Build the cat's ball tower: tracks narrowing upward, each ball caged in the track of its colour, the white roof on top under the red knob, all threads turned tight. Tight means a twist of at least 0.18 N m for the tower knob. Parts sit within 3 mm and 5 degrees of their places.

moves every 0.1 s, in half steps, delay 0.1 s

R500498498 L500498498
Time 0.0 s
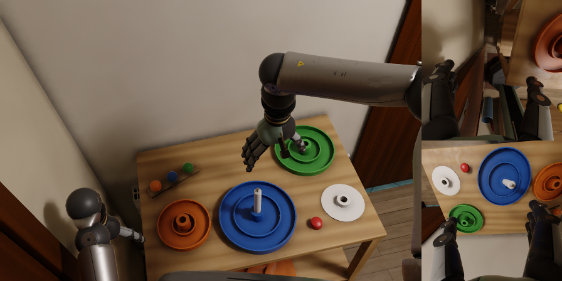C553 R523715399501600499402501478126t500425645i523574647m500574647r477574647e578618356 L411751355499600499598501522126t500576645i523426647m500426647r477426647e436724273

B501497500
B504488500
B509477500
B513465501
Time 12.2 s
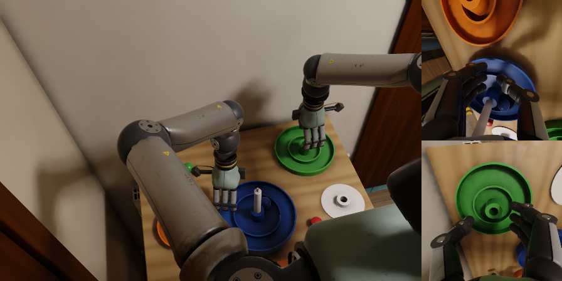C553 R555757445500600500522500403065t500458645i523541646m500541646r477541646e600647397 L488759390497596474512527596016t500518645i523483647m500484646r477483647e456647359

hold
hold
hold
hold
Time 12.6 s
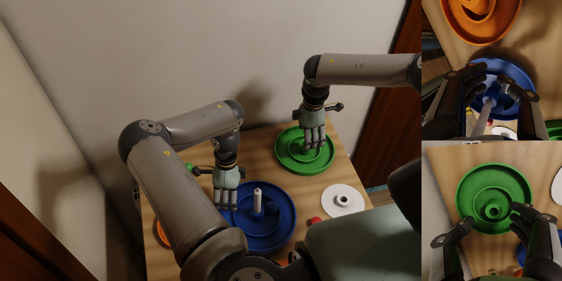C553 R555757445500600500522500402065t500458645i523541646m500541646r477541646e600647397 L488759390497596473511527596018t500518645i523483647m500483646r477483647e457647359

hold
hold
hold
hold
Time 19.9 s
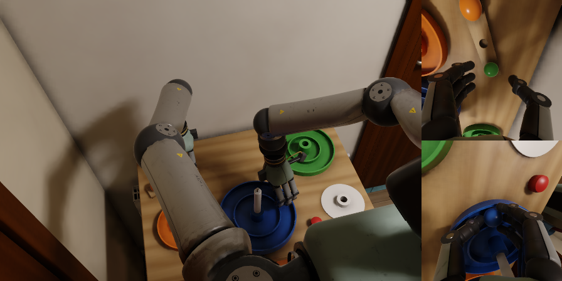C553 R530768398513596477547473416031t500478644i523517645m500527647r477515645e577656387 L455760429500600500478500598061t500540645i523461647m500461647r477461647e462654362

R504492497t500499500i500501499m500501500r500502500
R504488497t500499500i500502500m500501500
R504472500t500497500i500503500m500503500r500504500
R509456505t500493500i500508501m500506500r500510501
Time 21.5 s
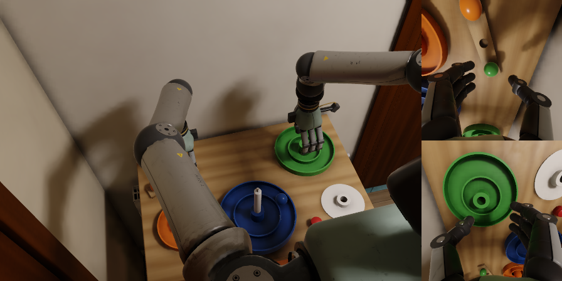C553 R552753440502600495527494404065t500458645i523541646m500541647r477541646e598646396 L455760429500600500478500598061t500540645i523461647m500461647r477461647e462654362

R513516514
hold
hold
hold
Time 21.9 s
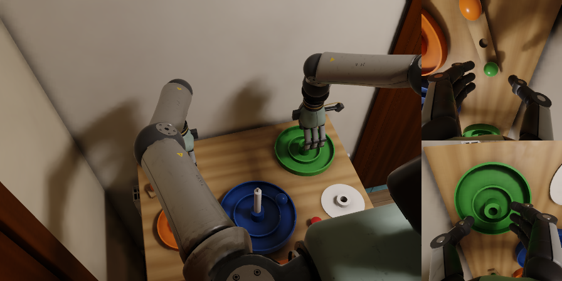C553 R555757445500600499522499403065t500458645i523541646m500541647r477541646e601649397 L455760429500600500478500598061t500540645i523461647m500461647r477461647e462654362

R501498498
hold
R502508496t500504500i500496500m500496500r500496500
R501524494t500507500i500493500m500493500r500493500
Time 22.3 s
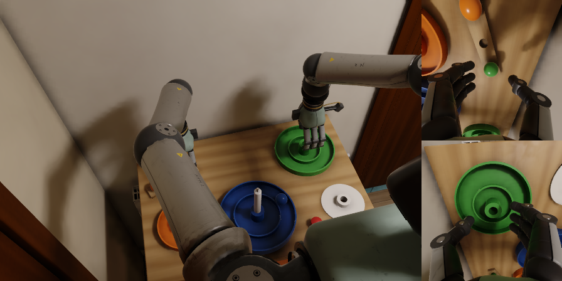C553 R554757445500600500522500403065t500458645i523541646m500541647r477541646e600649397 L455760429500600500478500598061t500540645i523461647m500461647r477461647e462654362

R499534493t500510500i500490500m500490500r500490500
R500534496t500512500i500489500m500489500r500489500
R502528496t500512500i500488500m500488500r500488500
R502520496t500512500i500488500m500488500r500488500
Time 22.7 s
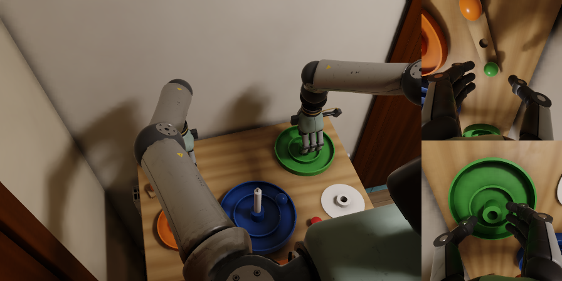C553 R554764445500600499522499403048t500466645i523532647m500532647r477532646e598654395 L455760429500600500478500598061t500540645i523461647m500461647r477461647e462654362

R502510496502500501500t500505500i500496500m500496500r500497500
Rt500501499i500502499m500500499r500502499
Rt500504498i500502499m500497498r500502499
Rt500508497i500499499m500494498r500498499
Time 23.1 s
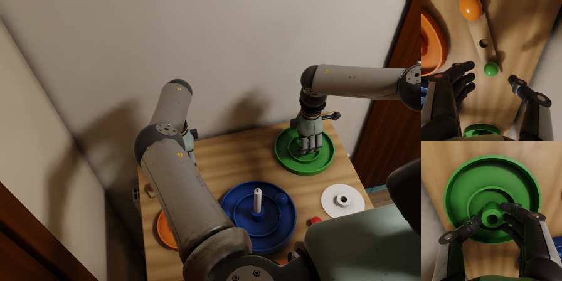C553 R554766445500600500522500403037t500473645i523524646m500528647r477524646e597656395 L455759429500600500478500598061t500540645i523461647m500461647r477461647e462654362

hold
Rt500510498i500495500m500492499r500495500
R503486495m500491499
R502464492t500505499i500499500m500492499r500499500
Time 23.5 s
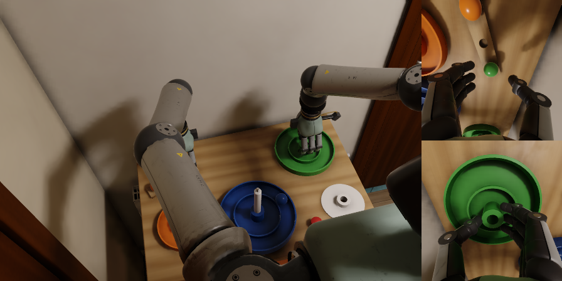C553 R554767445500600500522500403035t500475644i523523645m500528646r477522645e597656395 L455760429500600500478500598061t500540645i523461647m500461647r477461647e462654362

R494438485t500503499r500501500
R487416474t500503499m500490498r500501500
R477406462t500505499i500499500m500490498r500499500
R471406454t500507499
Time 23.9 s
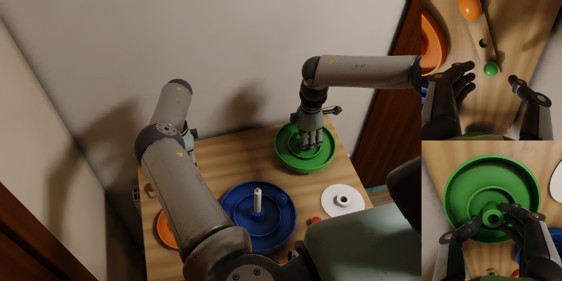C553 R552755442500600500522500403035t500475644i523522646m500528647r477521646e602647397 L455760430500600500478500598061t500540645i523461647m500461647r477461647e462654362

R465408447t500509498i500498500m500490498e500438500
R465408447r500499500e493442496
R466410447t500510497i500497499m500487497r500497499
R466412447
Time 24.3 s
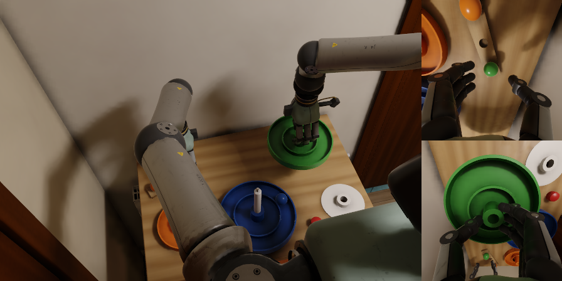C553 R545735432500600501522501403035t500476644i523520646m500529647r477520645e605633397 L455759429500600500478500598061t500540645i523461647m500461647r477461647e463653362

R464412446i500497499m500485496e482442488
R460420439e475438484
R454438431e466452483
R445464422e455466482
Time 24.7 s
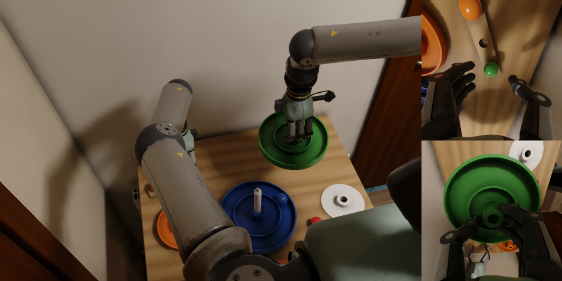C553 R537717420500600501522501403034t500476644i523519645m500528647r477517645e603620395 L455760429500600500478500598061t500540645i523461647m500461647r477461647e462654362

R442492415e450484484
R440512414e446502486
R442522415
R443524416
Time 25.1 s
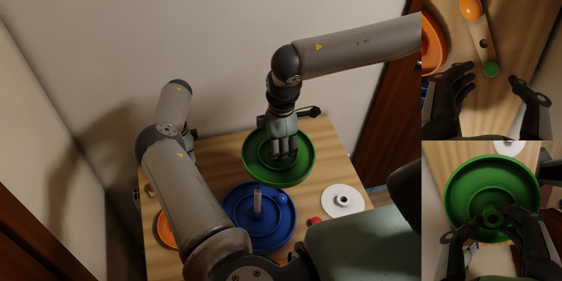C553 R524714402500600501522501402034t500476644i523519645m500528647r477517645e593616391 L455760429500600500478500598061t500540645i523461647m500461647r477461647e462654362

R452520426
R466514442499500502500
R478508461
R493502484
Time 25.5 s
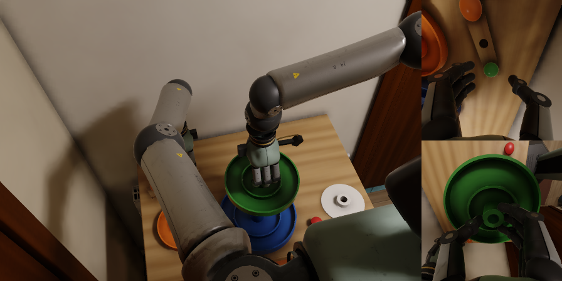C553 R513719387500600500522500403034t500476644i523519645m500528647r477517645e582620388 L455760429500600500478500598061t500540645i523461647m500461647r477461647e463654362

hold
hold
hold
R501506498497500501500 L505516496t500496500i500504500m500503500r500504500
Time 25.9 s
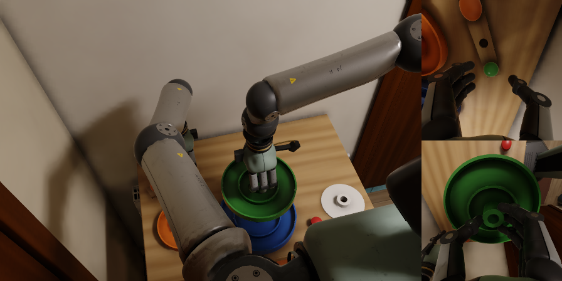C553 R511720385500600500522500403034t500476644i523519645m500528647r477517645e581621388 L455760429500600500478500598061t500540645i523461647m500461647r477461647e463654362

R500514500496500500500 L506534497t500493500i500507500m500507500r500507500
R502522501496500500500 L508540498t500490500i500510500m500510500r500510500
R503524499 L504534500t500488500i500511500m500512500r500511500
R503524499 L505526496t500488500i500512500m500512500r500512500
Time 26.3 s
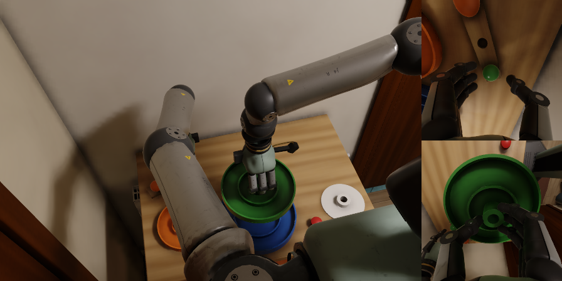C553 R511723385500600497522497403034t500476644i523519645m500528647r477517645e580623388 L455766430500600500478500598051t500535645i523467647m500467647r477467647e467659363

R504524497 L503514495t500487500i500512500m500512500r500512500
R503532495 Lt500497499i500502500m500501500r500501500
R502542496 Lt500494498i500501499m500503499r500501499
R502558496 L504498493t500491496i500502498m500507497r500501498
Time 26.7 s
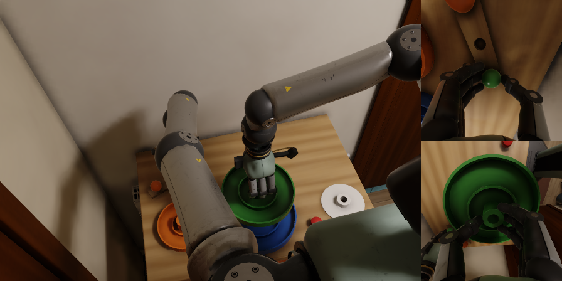C553 R511730385500600497522497403034t500476644i523519645m500528647r477517645e579627389 L455770430500600500478500598032t500525646i523479647m500475648r477479647e471663364

R504570497 L504498493t500490496i500504498m500508497r500504498
R504572497t500510497i500499500 Lt500489497i500505499m500510497r500505499
R504568497 L504492493t500491498m500511498
R504554497e487534495 L502472492m500512497
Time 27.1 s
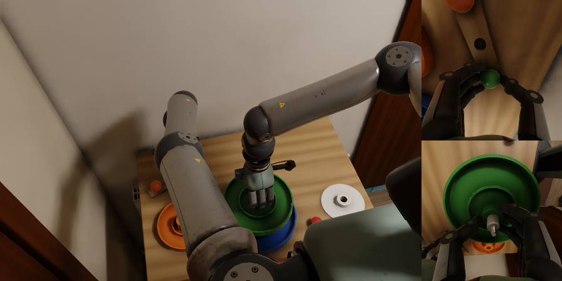C553 R511744385500600497522497403034t500476644i523519645m500528647r477517645e577637389 L455770430500600500478500598031t500522644i523481645m500473647r477481645e471663364

R502538496e487524495 L501450494m500514497
R502518496e493512496 L501434494t500492498i500501500r500501500
L504434493
L503456495
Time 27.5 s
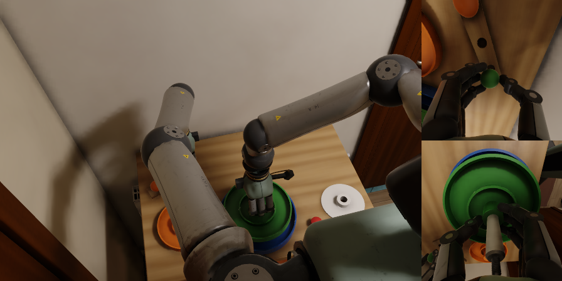C553 R511753385500600497522497403034t500476644i523519645m500528647r477517645e575642388 L455762430500600500478500598031t500522644i523483645m500473647r477483645e464655362

L503484495
hold
hold
R504500497500502500500t500508498m500489497 L518492480496506500500
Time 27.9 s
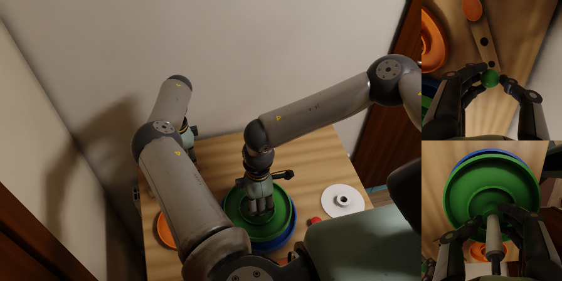C553 R511753385500600497522497403034t500476644i523519645m500528647r477517645e575642388 L455756430500600500478500598031t500522644i523484645m500473647r477484645e462651362

R504500497500504500500t500503499i500499500m500496499 L533484461491512500500
R504500497500504500500t500499500i500501500m500501500 L549478445489514499500
R504494497r500501500 L559476434488514500500
R505476498t500499500i500502500m500501500r500502500 L567474425487516499500
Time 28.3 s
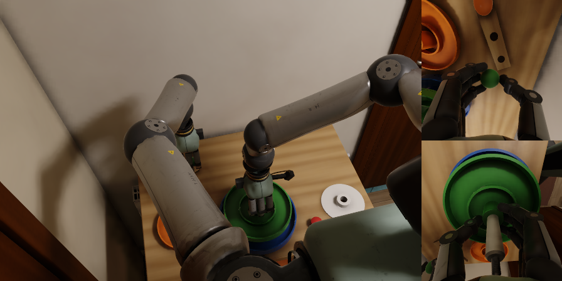C553 R511753385500600497521497402036t500475644i523519645m500528647r477517645e575642388 L461754423500600495485505599031t500522644i523484645m500473647r477484645e458648360

R513456501t500499500i500502500m500501500 L568470423487516499500
R542448507t500497500i500504500m500503500r500504500 L570472422487516499500e494476499
R571452512t500493500i500509501m500506500r500510501 L572474423487516499500e503474504
R592472516502500501500t500490500i500513501m500508500r500514502 L568480426485516498500e511474509
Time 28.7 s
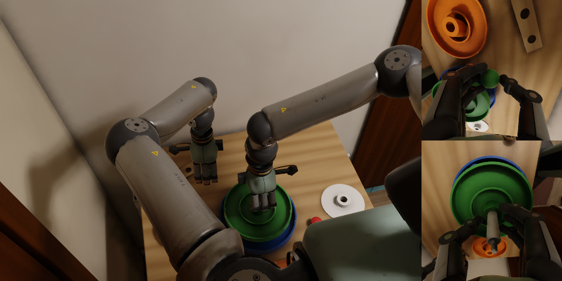C553 R515746386500600497520497402039t500473645i523521645m500530647r477520645e580637390 L476749407499599486497514599031t500522644i523484645m500473647r477484645e453642357

R601492519t500488500i500514501m500510499r500516501 L566488429485514498500e514482512
R604508519501498498500t500489500i500513500m500510499r500514501 L553500440487514499500i500501500m500515496r500501500
R601516515t500492500m500506499 L538508457488512500500
R600526509i500505500m500502500 L520506477494508499500
